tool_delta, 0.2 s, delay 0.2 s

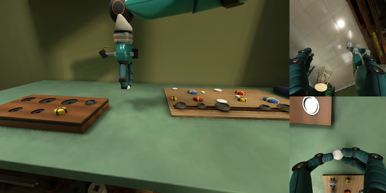R -67 125 416, 1 100 0, 2 0 100, 17, tips 0 -18 129, 12 16 131, -12 15 131. L -436 -114 -234, 0 100 -1, 69 1 73, 126, tips 0 75 145, 12 -74 147, -12 -74 147. Base. Head -40 21. Camera 198, 0 36 93, 100 0 0

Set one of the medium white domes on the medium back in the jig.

R575450504500501514485t500503499i500497499m500497499 L500500500
